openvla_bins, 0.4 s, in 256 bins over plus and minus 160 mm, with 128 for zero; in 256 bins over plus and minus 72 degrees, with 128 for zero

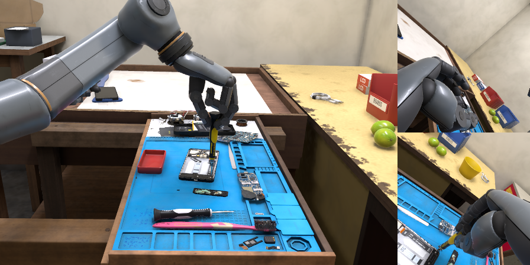R 29 -24 693, 5 93 35, 100 -4 -4, 4, tips 17 35 123, 24 56 125, 6 54 124, -14 43 56. L -227 -92 761, 100 7 -3, -6 40 -92, 43, tips 17 -17 124, 26 -76 125, 6 -76 125, -13 -40 67. Camera 353, 3 -93 -36

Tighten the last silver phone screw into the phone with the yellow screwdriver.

128 128 128 130 73 107 0 128 128 128 128 128 128 128 128 128 128 128 128 128 128 128 128 128 128 114 128 128 128 128 128 128 128 128 128 128 128 128
